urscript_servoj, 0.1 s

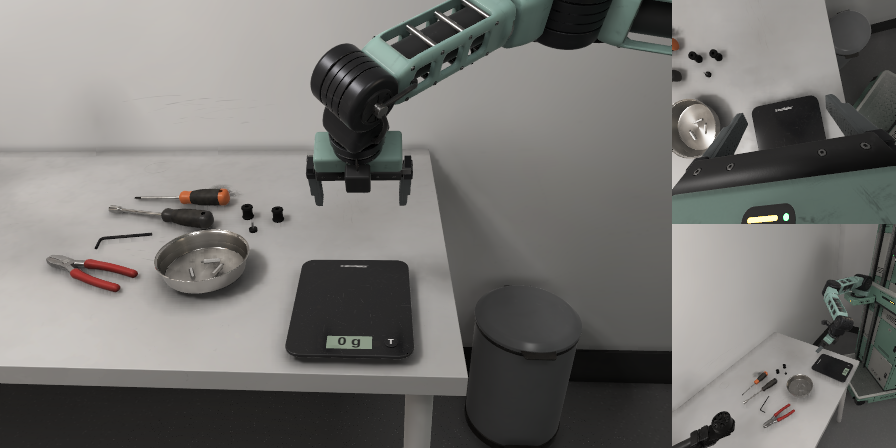R joints -26 79 71 64 86 -99 131, 683 328 151, 36 -36 -86, -70 -71 0, 110. Torso joints 660. Camera 145 819 532, 67 -55 -51, -65 -76 -4
servoj([-0.4485, 1.3813, 1.2473, 1.1189, 1.4946, -1.7235, 2.2946])
rq_move(0)
set_torso([0.660])

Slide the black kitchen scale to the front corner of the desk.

servoj([-0.4625, 1.3603, 1.2591, 1.1211, 1.5123, -1.7518, 2.3026])
